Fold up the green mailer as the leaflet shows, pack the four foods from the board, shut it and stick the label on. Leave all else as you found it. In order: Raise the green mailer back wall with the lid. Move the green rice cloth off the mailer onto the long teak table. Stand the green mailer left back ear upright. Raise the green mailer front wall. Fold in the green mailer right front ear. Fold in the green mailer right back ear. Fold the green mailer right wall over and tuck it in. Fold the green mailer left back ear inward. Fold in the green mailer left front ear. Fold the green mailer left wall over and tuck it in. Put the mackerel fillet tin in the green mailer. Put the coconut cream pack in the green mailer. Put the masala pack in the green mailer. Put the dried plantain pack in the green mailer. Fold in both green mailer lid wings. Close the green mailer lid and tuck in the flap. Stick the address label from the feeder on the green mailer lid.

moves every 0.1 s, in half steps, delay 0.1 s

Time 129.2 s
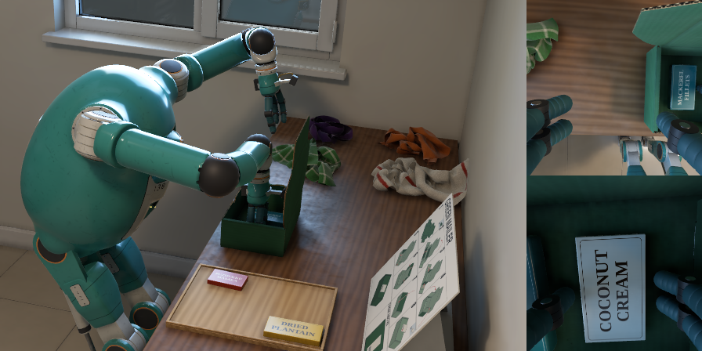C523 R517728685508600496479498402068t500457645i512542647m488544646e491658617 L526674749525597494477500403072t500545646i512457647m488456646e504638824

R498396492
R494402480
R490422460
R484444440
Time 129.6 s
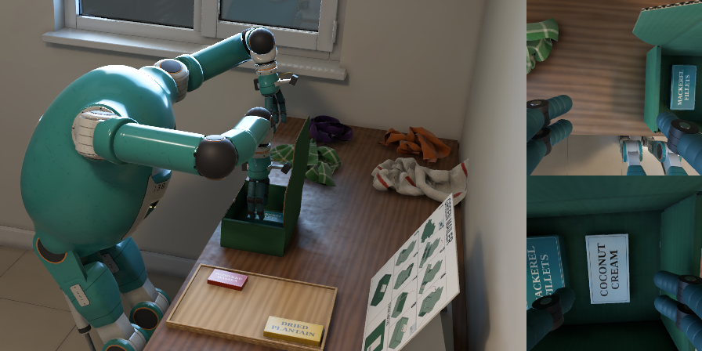C523 R517707683509600496479498402068t500457645i512542647m488543646e489645614 L526674749525597494477500403072t500545646i512457647m488456646e504638824

R476466418
R470482405498502499500
R469488400e421484426
R471488401500502500500
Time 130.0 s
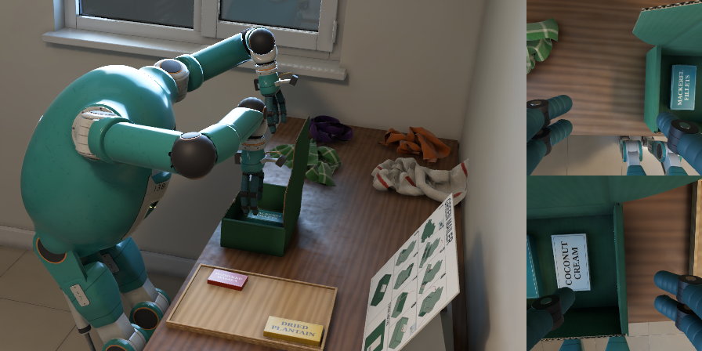C523 R512699666509599496478498402068t500457645i512542647m488542646e477640599 L526674749525597494477500403072t500545646i512457647m488456646e504638824

R472490402500504500500
R475498401499504502500
R485514405500502504500
R493532410501504510500
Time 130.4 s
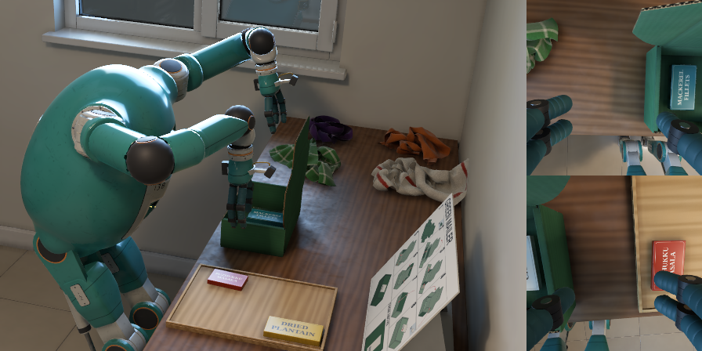C523 R505697644509599496476498403068t500457645i512542647m488542646e456638585 L526674749525597494477500403072t500545646i512457647m488456646e504637824

R501548413501506513500
R505554422501504513500
R504536453502502508500
R502512485
